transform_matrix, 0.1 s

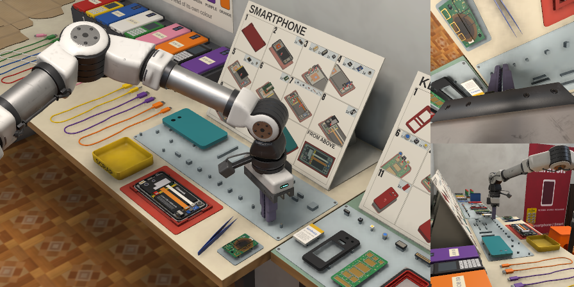R 723 -313 22, 1 0 -100, 45 89 1, 5. Camera -232 -897 949, 67 49 -56, 57 -82 -5
matrix: -0.891 0.453 0.010 0.723 0.453 0.892 0.002 -0.313 -0.008 0.007 -1.000 0.022; gripper: 0.005

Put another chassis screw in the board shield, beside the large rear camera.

matrix: -0.873 0.488 0.006 0.723 0.488 0.873 0.003 -0.313 -0.003 0.005 -1.000 0.020; gripper: 0.007
